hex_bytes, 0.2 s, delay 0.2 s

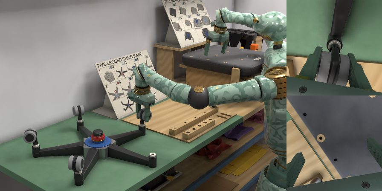R 396 484 2162, -12 97 20, 87 0 50, 110. L 0 674 1669, 2 100 4, -69 -2 73, 42. Base. Camera 758, 0 32 95, 100 0 0

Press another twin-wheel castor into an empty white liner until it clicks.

800800800800800800000800800800800800800B45800800800
